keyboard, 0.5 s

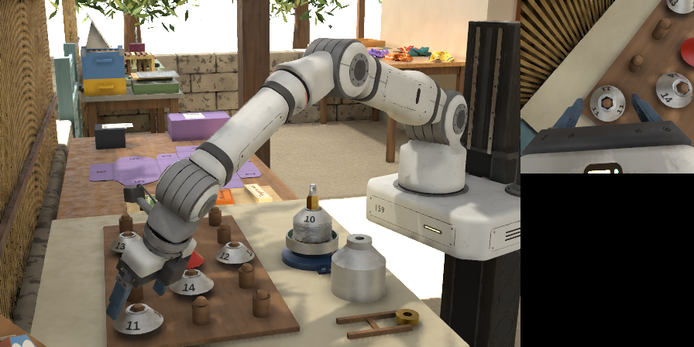R -193 457 910, -41 87 28, 57 0 82, 89. Camera 511, 0 27 96, 100 1 0

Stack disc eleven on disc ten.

> a2 f26
